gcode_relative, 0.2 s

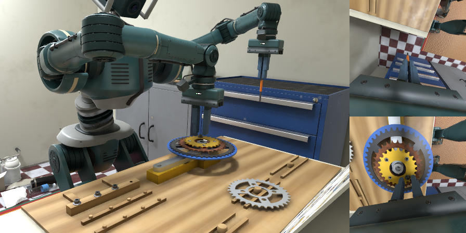R 391 21 90, 1 0 -100, -98 -19 -1, 19. L 408 346 233, 0 0 -100, -100 -3 0, 4. Base. Camera 875 -647 321, -64 73 -23, 75 67 4

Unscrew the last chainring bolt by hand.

T1 G91 G1 X0.7 Y0.7 Z-6.0
T2 G91 G1 X0.0 Y0.0 Z0.0 A0.0 B0.0 C0.0 S0.3
